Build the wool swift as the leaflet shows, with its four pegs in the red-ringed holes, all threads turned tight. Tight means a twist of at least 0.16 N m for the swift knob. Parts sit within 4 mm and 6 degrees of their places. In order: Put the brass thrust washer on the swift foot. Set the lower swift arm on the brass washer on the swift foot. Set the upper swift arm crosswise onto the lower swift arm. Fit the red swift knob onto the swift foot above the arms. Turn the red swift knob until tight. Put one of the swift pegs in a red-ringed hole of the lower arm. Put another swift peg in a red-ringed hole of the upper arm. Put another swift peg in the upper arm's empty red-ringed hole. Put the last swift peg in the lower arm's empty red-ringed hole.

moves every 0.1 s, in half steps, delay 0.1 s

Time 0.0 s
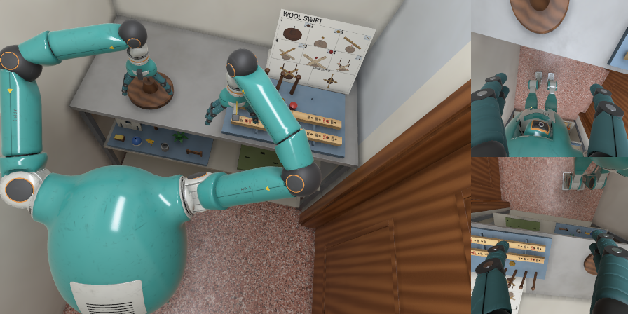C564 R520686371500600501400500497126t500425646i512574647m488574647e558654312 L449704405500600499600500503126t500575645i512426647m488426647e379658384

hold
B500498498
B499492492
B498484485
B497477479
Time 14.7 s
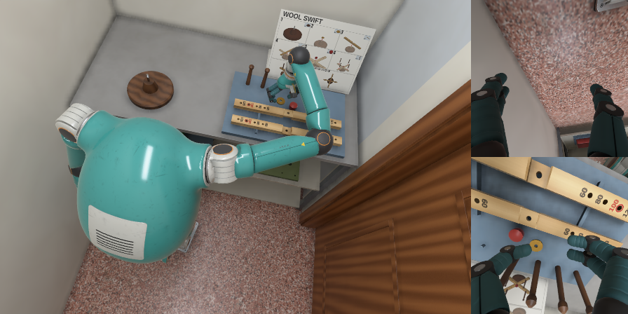C564 R578738436500600500403499477050t500466631i512533632m488533632e593701364 L369910318494596473589493455126t500575645i512426647m488426647e375787367

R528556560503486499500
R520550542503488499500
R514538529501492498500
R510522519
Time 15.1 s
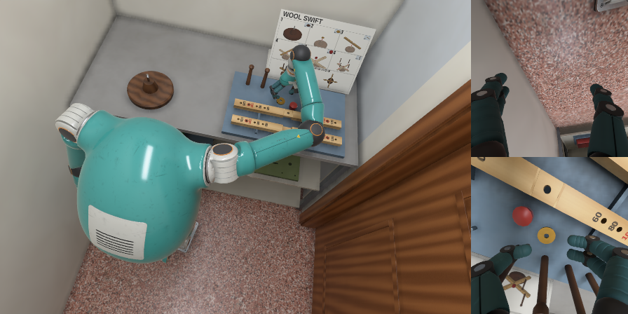C564 R584749447500600499405500467050t500466631i512533632m488533632e590706374 L369910317494596473589493455126t500575645i512426647m488426647e375786367

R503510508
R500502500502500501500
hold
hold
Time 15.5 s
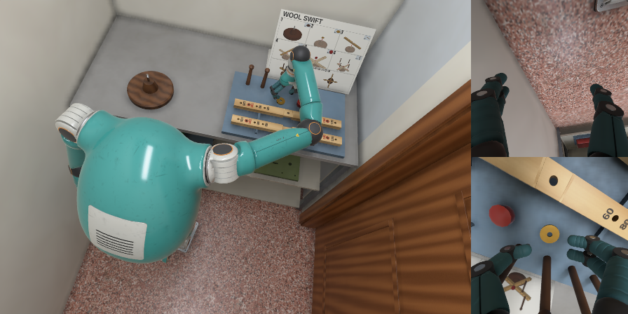C564 R584751449500600500406500467050t500466631i512533632m488533632e589707376 L369910318494596473589493455126t500575645i512426647m488426647e375786367

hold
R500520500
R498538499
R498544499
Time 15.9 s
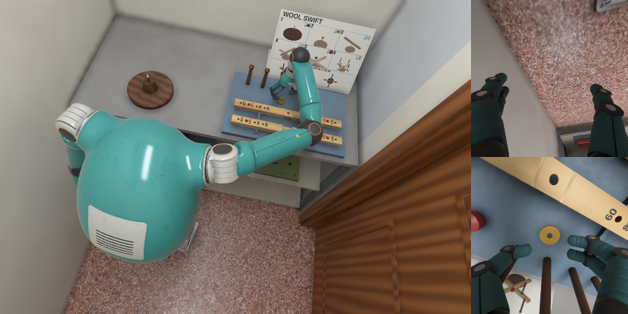C564 R584754449500600500406500467050t500466631i512533632m488533632e589708376 L369910318494596473589493455126t500575645i512426647m488426647e375786367

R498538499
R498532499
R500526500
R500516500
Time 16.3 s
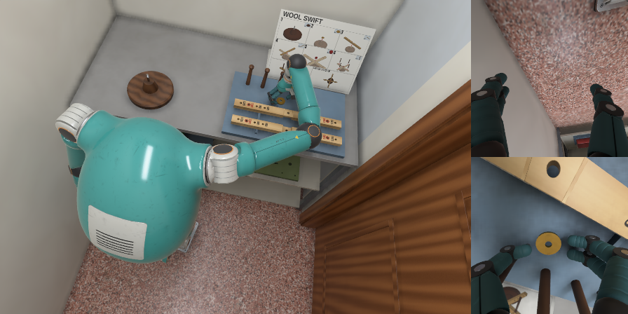C564 R584762449500600500406500467050t500466631i512533632m488533632e589711375 L369910318494596473589493455126t500575645i512426647m488426647e375786367

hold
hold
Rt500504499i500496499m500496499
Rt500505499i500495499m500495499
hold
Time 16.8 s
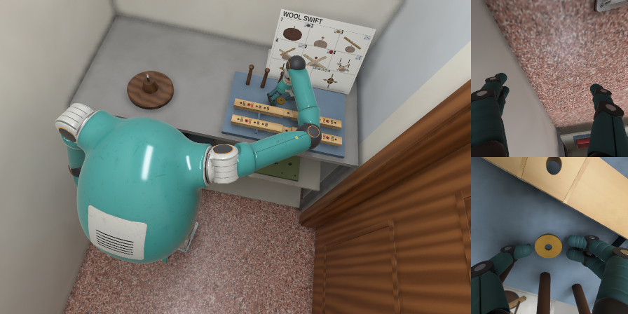C564 R584763449500600500406500467046t500468630i512531631m488531631e589712375 L369910318494596473589493455126t500575645i512426647m488426647e375786367

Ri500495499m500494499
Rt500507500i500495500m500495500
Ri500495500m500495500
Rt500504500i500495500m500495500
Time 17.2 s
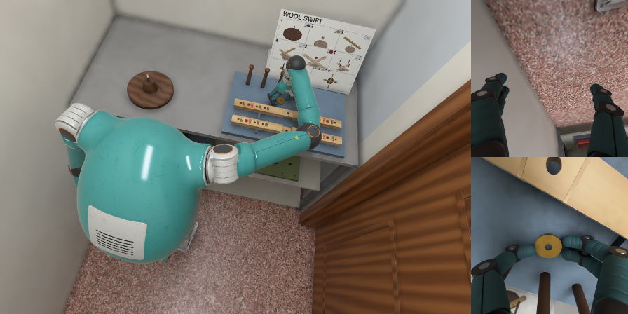C564 R584763449500600500406500467033t500475630i512525631m488524631e589712375 L369910318494596473589493455126t500575645i512426647m488426647e375786367

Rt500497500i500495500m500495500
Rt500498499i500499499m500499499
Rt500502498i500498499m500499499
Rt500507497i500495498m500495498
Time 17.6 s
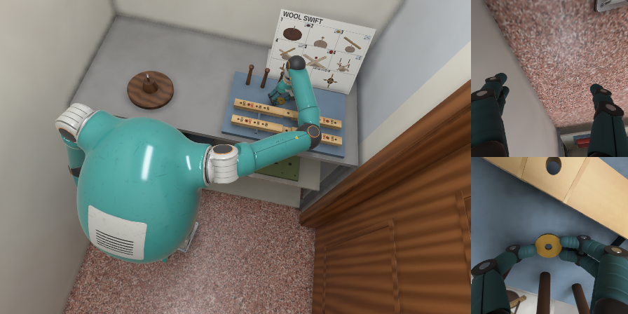C564 R584763449500600500406500467031t500474629i512522630m488522630e589712375 L369910318494596473589493455126t500575645i512426647m488426647e375786367

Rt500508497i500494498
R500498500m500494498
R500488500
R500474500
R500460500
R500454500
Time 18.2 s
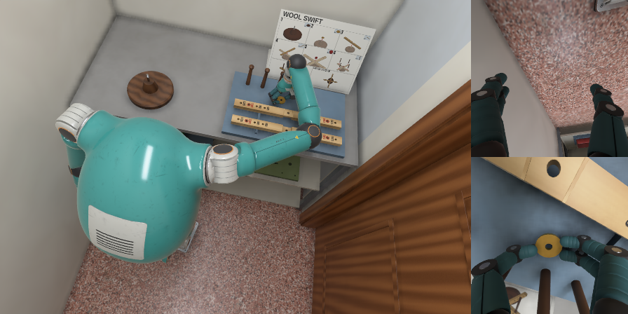C564 R584760449500600500406500467031t500474630i512522631m488522631e589711375 L369910318494596473589493455126t500575645i512426647m488426647e375786367

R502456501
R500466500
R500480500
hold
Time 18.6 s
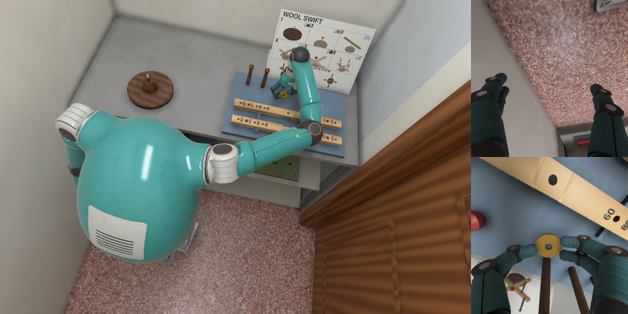C564 R584751449500600500406500467031t500474630i512522631m488522631e589708376 L369910318494596473589493455126t500575645i512426647m488426647e375786367

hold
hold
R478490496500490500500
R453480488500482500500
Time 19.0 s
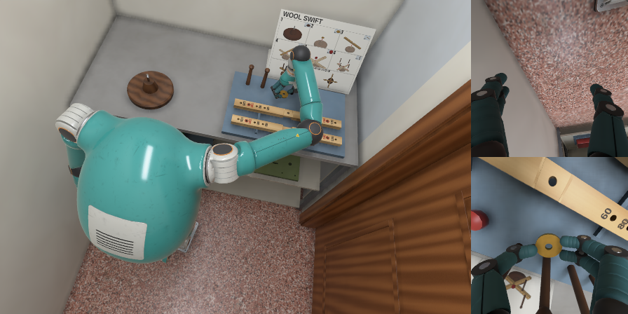C564 R584750449500600500406500466031t500474630i512522631m488522631e589707376 L369910318494596473589493455126t500575645i512426647m488426647e375786367

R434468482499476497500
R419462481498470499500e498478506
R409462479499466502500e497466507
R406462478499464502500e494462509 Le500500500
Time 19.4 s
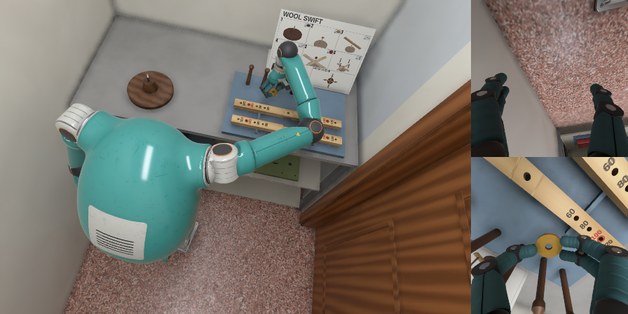C564 R568743445500600500415500448031t500474630i512522631m488521631e589705376 L369910317494596473589493455126t500575645i512426647m488426647e375787367

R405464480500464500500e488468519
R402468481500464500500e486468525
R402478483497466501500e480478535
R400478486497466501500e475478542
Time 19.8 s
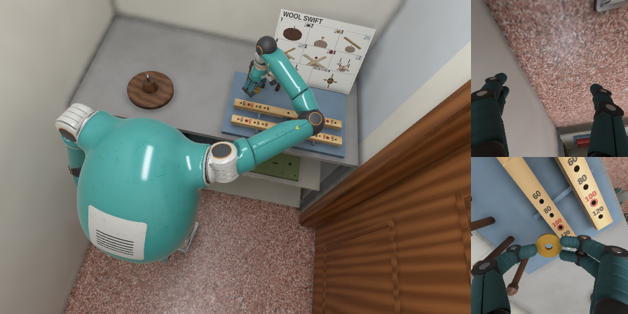C564 R547736441501600501432501426031t500474630i512522631m488521631e587697380 L369910317494596473589493455126t500575645i512426647m488426647e375787367

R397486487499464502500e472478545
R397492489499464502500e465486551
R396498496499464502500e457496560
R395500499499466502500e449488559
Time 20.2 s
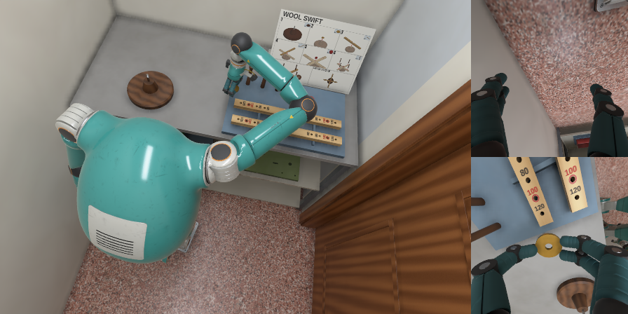C564 R524733439500600500454500411031t500474630i512522631m488521631e580693390 L369910317494596473589493455126t500575645i512426647m488426647e375786367

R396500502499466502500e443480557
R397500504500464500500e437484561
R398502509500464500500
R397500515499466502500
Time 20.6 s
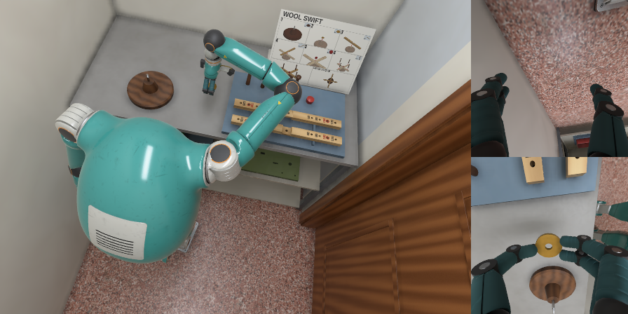C564 R501733440500600500480500402031t500474630i512522631m488521631e567690403 L369910317494596473589493455126t500575645i512426647m488426647e375786367

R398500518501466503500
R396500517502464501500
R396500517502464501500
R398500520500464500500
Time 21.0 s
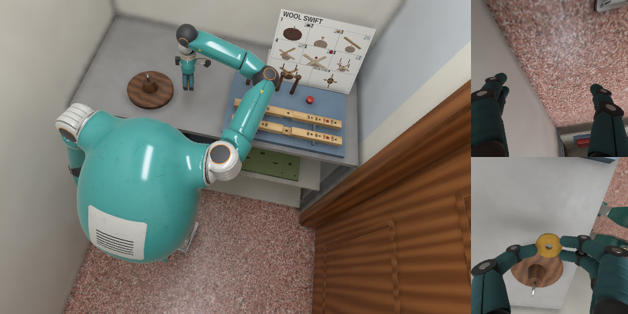C564 R478733443500600500507500400031t500474630i512522631m488521631e549690415 L369910318494596473589493455126t500575645i512426647m488426647e375786367

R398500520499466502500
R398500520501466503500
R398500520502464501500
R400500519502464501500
